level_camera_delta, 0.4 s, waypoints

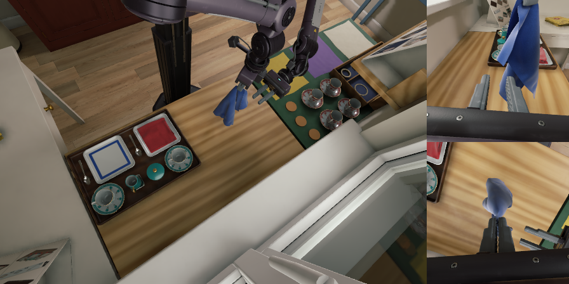R 166 588 435, -9 99 6, 50 0 87, 2. L 262 685 454, -75 28 -60, -60 9 79, 24. Base. Camera 886, 11 93 35, 99 -12 0

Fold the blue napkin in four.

R500500500500500500502 L491496501489491497504 B500500500
